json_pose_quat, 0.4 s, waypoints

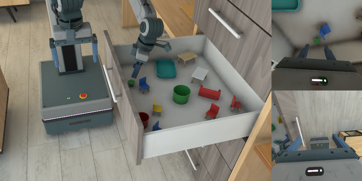R 732 19 922, 0 0 -100, 0 -100 0, 110. L 615 253 751, -9 -25 -96, 94 -35 0, 54. Camera 1474 -1 1448, -71 21 -67, 26 96 3
{"right": {"position": [0.732, 0.019, 0.922], "rotation": [0.001, 1.000, 0.000, -0.001], "gripper": 0.110}, "left": {"position": [0.615, 0.253, 0.751], "rotation": [0.077, 0.813, 0.566, -0.109], "gripper": 0.054}}

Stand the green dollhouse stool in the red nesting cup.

{"right": {"position": [0.732, 0.019, 0.923]}, "left": {"position": [0.613, 0.243, 0.711], "rotation": [0.078, 0.788, 0.602, -0.106]}}
